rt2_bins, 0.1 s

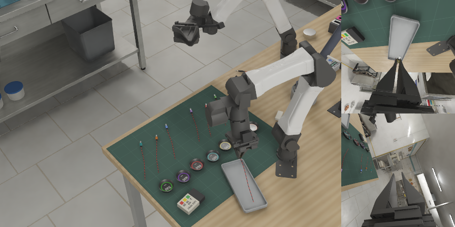R 438 -2 234, 15 98 12, 9 -13 99, 18. L 217 421 116, -18 34 -92, -88 -48 -1, 7. Camera 174 1336 1187, 19 -69 -69, -98 -20 -7

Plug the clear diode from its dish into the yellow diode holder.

0 128 128 128 128 128 128 194 131 123 116 128 128 128 242
